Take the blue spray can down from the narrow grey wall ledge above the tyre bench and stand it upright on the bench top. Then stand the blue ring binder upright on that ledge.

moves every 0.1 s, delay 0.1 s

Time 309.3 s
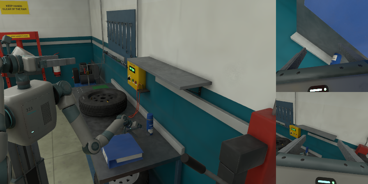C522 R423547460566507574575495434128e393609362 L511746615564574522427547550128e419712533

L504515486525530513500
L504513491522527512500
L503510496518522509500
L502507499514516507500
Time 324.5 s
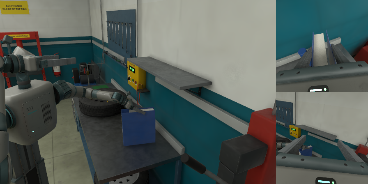C522 R424547461566507574575495434128e393609361 L513694633584553511513500401072e376660656

hold
hold
hold
L497496498
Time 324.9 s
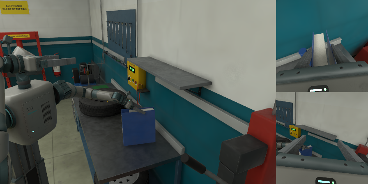C522 R424547460566507574575495434128e392609361 L513694633584553511513500401072e376660656

L496495497
L496495496
L497495497499500501500
hold
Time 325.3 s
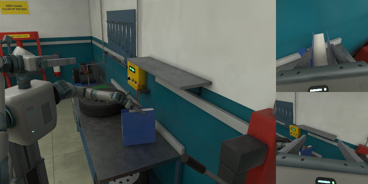C522 R424547461566507574575495434128e393609361 L512694633584553511513500401072e376660656

hold
hold
L497489491501502501500
L496481481501505501500
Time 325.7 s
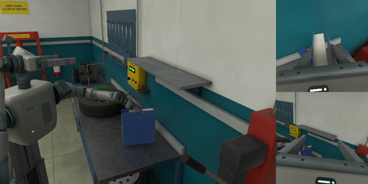C522 R424547460566507574575495434128e392609361 L513694633584553511513500401072e376660656

L497470467501508500500e511488504
L497463458501510500500e514487504
L496457451502511499500e517483505
L495454446502513500500
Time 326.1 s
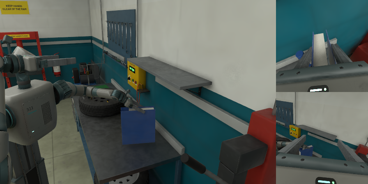C522 R424547461566507574575495434128e392609361 L512687624584554505506501400072e379656658

L494454444501514500500
L493454443501515500500
L492453443500516499500
L491452444500516499500
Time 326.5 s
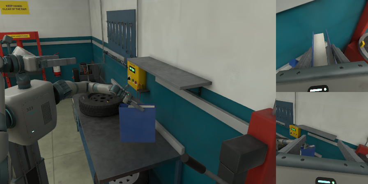C522 R424547460566507574575495434128e393609361 L511673605584554492489502401072e386648660

L490450445500516499500
L490448447500515499500
L490446450500515499500
L489444453500514499500
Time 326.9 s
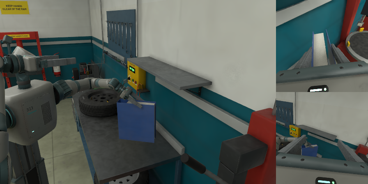C522 R424547460566507574575495434128e393609361 L509657586581554477471502404072e395640660

L489441457500514499500
L489438461500512498500
L490435466500511498500
L491433470500510497500
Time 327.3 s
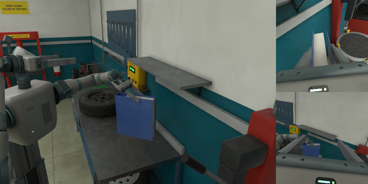C522 R424547460566507574575495434128e393609361 L506639571575554463455502411072e405631659

L491432475499508498500
L492431479499507498500
L492430484500505498500
L493428487
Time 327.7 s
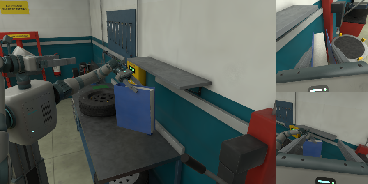C522 R424547460566507574575495434128e393609361 L503617562571553455446501416072e414620656

L493427491500502497500
L494428494
L494428497499500498500e515463487
L494428499500498498500e515461485
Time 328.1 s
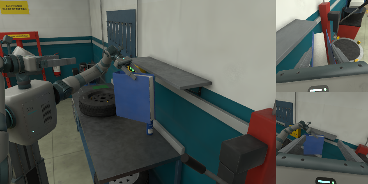C522 R424547460566507574575495434128e393609361 L502594558570552452443502418072e421605652

L495429501500497499500e512460485
L495428503500496499500
L495428506499496499500
L495428508499495498500
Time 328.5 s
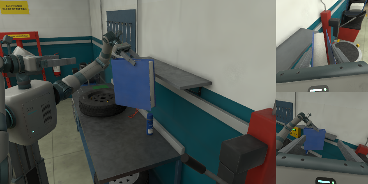C522 R424547460566507574575495434128e393609362 L501570559572552454445502417072e425591647

L495429511499494498500
L496430514500493498500e501459480
L498431518500491498500e501460478
L501432522499489499500
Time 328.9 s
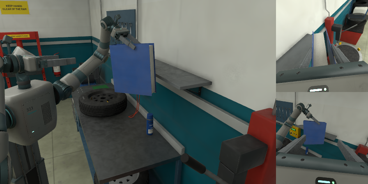C522 R424547460566507574575495434128e393609361 L500547562575551458450502413072e425576641

L504435528499487499500
L508439535499485499500
L513448545499482498500
L518457553499480498500
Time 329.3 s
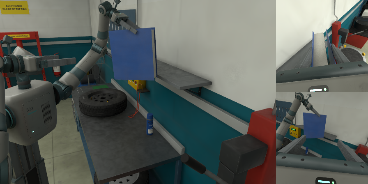C522 R424547460566507574575495434128e393609362 L502525572580551469462502407072e424561633

L523469560499479498500e498486488
L526479563500478498500
L528489565500478499500
L527496566500478500500
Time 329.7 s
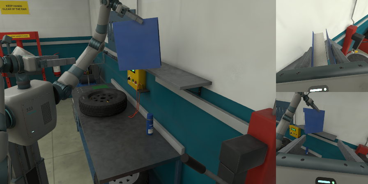C522 R423547460566507574575495434128e393609362 L510513591587549488485503401072e422554628

L525501566500478500500
L524504565500479500500e507503496
L525506563500480500500
L526508561499482501500
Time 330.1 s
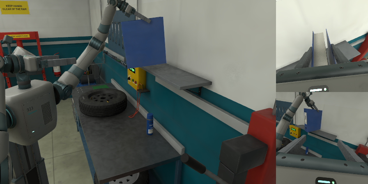C522 R424547461566507574575495434128e393609362 L520513614587548511511503401072e422554628

L526508556500484501500
L524507549500486501500
L520505540500489501500
L515504532500491501500
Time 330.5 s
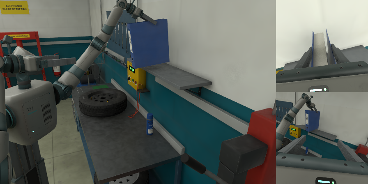C522 R424547461566507574575495434128e392609361 L530517635583548528530503405072e425554625

L510502523500494501500
L507500516501495501500
hold
L499497502
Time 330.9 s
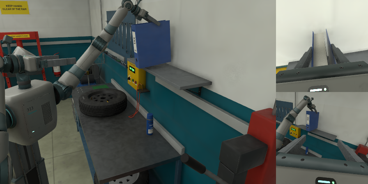C522 R424547460566507574575495434128e392609361 L536519645580549535538503408072e428552622

L497498498500500500500
L496497498
hold
L496497498
